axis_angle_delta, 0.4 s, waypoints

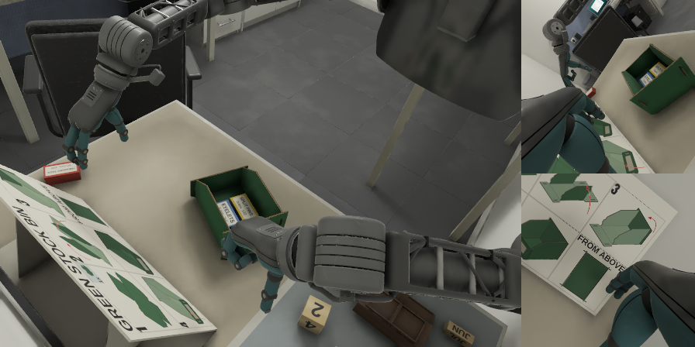R 608 -399 931, -1 0 -100, 99 13 -1, 90, tips 15 -6 124, 24 99 125, 7 99 125, -10 40 66. L 600 15 984, 24 -10 -96, 20 98 -5, 72, tips 15 12 123, 15 -105 124, 6 -43 74, -10 -40 66. Base. Camera 832 186 1503, -55 -42 -72, -70 70 13

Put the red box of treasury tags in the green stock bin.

right position: 6.5 -10.2 -0.5; rotation: -0.02 -0.01 -1.00 28.2; gripper: 9.1; thumb: 0.0 -0.1 0.0; index: 0.0 0.0 0.0; middle: 0.0 0.2 0.0; ring: 0.0 0.0 -0.1
left position: 0.0 0.0 0.0; gripper: 7.1; thumb: 0.0 0.0 0.0; index: 0.0 0.0 0.0; middle: 0.0 0.0 0.0; ring: 0.0 0.0 -0.1
base: 0.0 0.0 0.0
